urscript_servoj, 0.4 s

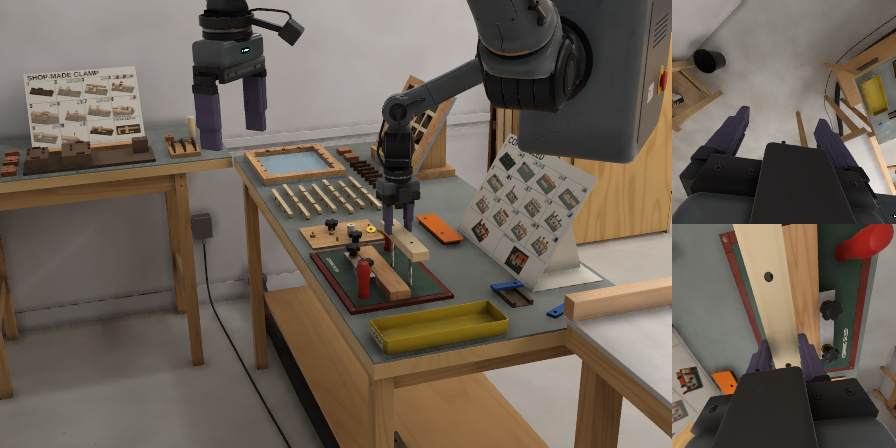R joints 65 47 -95 70 -63 -8 -22, 504 -376 129, 0 0 -100, 71 70 0, 40. L joints 0 135 4 111 -74 43 119, 371 466 593, 0 0 -100, 0 -100 0, 94. Torso joints 742. Base. Camera -260 1364 883, 44 -82 -36, -89 -46 -2
servoj([1.1410, 0.8158, -1.6503, 1.2295, -1.1011, -0.1424, -0.3910]) # right
rq_move(148) # right
servoj([0.0025, 2.3550, 0.0710, 1.9377, -1.2902, 0.7448, 2.0765]) # left
rq_move(0) # left
set_torso([0.742])
set_base([0.000, 0.000, 0.0000])

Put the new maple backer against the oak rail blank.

servoj([1.1231, 0.7900, -1.6557, 1.1878, -1.0778, -0.1387, -0.4057]) # right
rq_move(255) # right
